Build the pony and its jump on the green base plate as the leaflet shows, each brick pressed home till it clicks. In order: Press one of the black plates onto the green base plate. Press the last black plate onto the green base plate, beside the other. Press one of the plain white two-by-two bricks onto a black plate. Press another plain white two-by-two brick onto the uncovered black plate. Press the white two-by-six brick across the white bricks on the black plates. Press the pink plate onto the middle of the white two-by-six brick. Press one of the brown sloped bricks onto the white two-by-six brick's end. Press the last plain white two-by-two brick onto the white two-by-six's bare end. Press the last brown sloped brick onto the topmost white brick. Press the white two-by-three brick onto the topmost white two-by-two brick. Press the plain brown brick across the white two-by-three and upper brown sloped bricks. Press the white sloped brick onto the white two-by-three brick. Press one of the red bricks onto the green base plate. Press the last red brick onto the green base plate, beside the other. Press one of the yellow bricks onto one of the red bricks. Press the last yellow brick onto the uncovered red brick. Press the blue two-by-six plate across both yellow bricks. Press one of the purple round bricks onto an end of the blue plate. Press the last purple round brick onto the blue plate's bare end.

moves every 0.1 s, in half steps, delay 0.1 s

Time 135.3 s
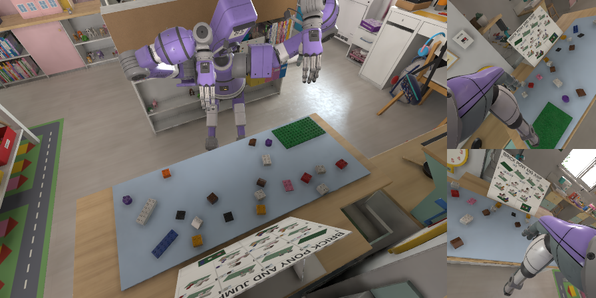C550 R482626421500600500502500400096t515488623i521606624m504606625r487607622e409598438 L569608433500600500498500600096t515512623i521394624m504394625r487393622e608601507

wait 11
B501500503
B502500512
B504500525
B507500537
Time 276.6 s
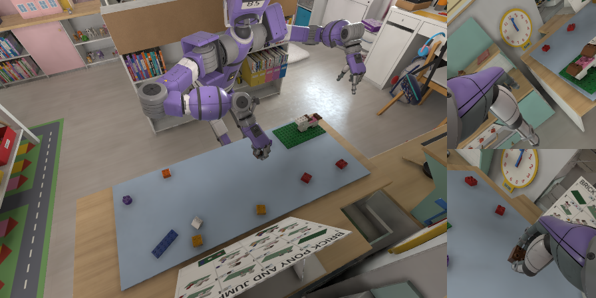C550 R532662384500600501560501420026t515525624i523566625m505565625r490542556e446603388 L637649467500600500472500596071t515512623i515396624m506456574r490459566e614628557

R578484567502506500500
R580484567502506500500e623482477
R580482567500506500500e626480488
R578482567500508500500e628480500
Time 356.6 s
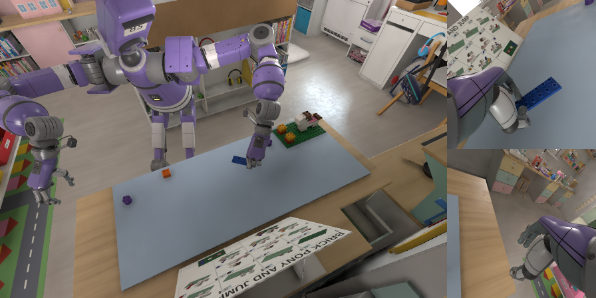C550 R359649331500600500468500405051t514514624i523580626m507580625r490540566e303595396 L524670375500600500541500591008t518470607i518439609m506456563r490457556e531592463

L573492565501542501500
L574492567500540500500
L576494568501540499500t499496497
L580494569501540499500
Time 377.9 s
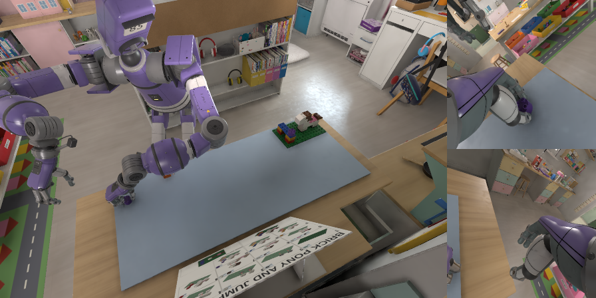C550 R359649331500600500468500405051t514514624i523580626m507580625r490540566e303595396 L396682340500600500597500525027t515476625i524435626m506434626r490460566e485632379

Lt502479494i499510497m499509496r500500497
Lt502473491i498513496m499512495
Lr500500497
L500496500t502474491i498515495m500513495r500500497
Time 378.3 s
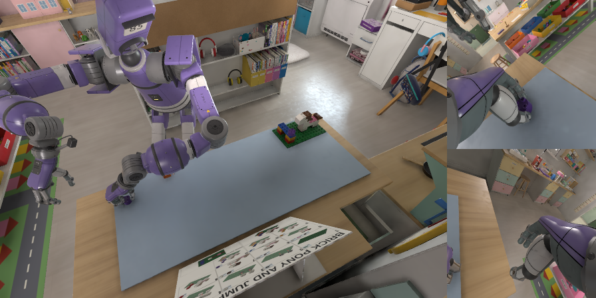C550 R359649331500600500468500405051t514514624i523580626m507580625r490540566e303595396 L396682340500600500597500525024t515473624i524435626m506434625r490460563e485633379

L501480501e506484497
L509462505r500500497e514474497
L533456517500498500500
L559462531r500499497
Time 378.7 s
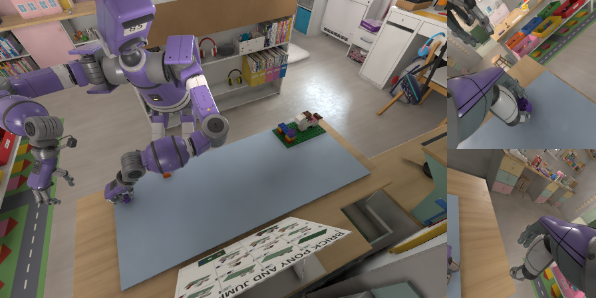C550 R359649331500600500468500405051t514514624i523580626m507580625r490540566e303595396 L398677341500600499597500525024t515473624i524435626m506434625r490460559e490628379

L578474543500498500500
L589486548501498501500
L591492549501496501500r500499499
L591494549
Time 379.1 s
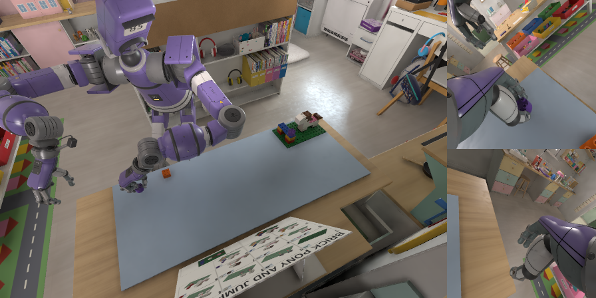C550 R359649331500600500468500405051t514514624i523580626m507580625r490540566e303595396 L415672350499600499596501527024t515473624i524435626m506434625r490459557e507626391

L594494549501498499500e575476575
L594494549501498499500e569470581
L592494551501496499500e564466587
L592494551
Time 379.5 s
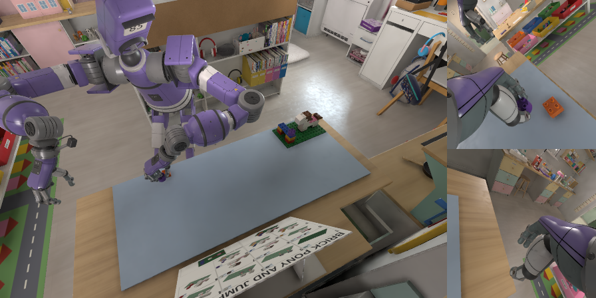C550 R359649331500600500468500405051t514514624i523580626m507580625r490540566e303595396 L436670361500600499596501529024t515473624i524435626m506434625r490458556e523620409

L594494549503498500500
L594492549503496500500
L592492548t504475492r500499499
L591494549500498500500
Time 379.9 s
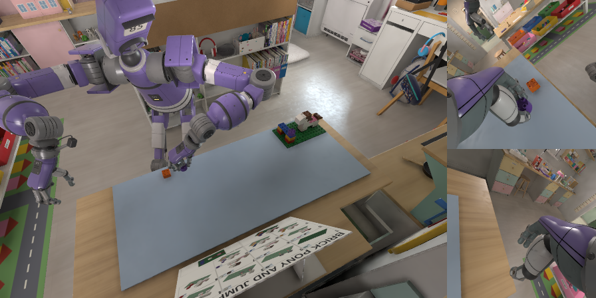C550 R359649331500600500468500405051t514514624i523580626m507580625r490540566e303595396 L456668372500600500595500532024t515473624i524435626m506434625r490458556e533611432

L591494549500496500500
L594492549
L594492549503496500500e495458594
L594494549
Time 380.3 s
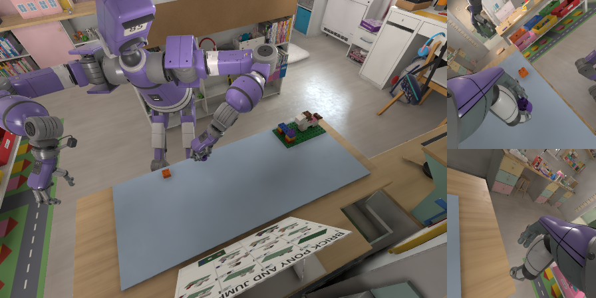C550 R359649331500600500468500405051t514514624i523580626m507580625r490540566e303595396 L476667383499600499594501534024t516474624i524435626m506434625r490457555e534599454

L594494549501498499500
L594494549501496499500
L591492549
L594494549501498499500
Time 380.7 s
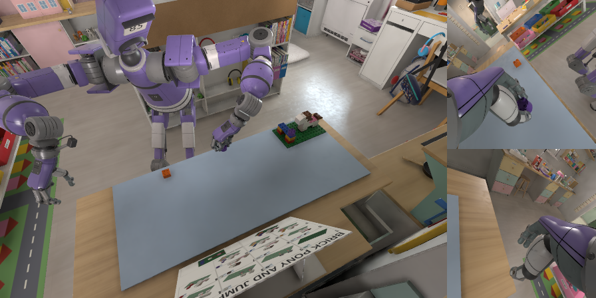C550 R359649331500600500468500405051t514514624i523580626m507580625r490540566e303595396 L496665394499600500593501537024t516474624i524435626m506434625r490457555e529593470

L592494548501496499500
L594494549
L592494551501498499500e486504533
L594492549501496499500
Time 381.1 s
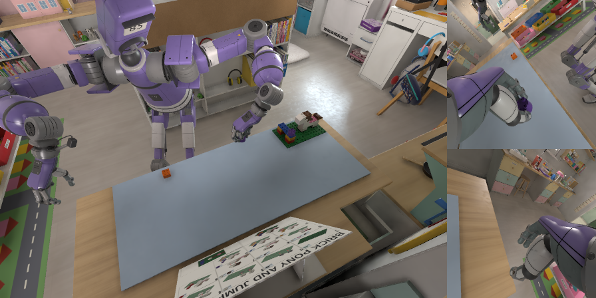C550 R359649331500600500468500405051t514514624i523580626m507580625r490540566e303595396 L516663405500600500592501539024t516474624i524435626m506434625r490457555e526592479

L594492549
L591494549501498499500
L591494549501498499500
L594492549501496499500
